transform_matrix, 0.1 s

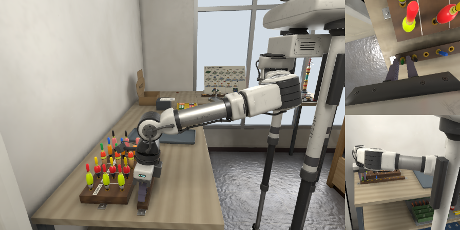R 765 380 42, 17 -1 -99, -5 -100 0, 21. Base. Camera 657 866 457, 2 -95 -32, -100 -2 -2
matrix: 0.985 -0.047 0.167 0.765 -0.047 -0.999 -0.005 0.380 0.167 -0.003 -0.986 0.042; gripper: 0.021
base: 0.000 0.000 0.000

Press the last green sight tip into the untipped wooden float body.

matrix: 0.985 -0.047 0.167 0.764 -0.047 -0.999 -0.004 0.380 0.167 -0.004 -0.986 0.040
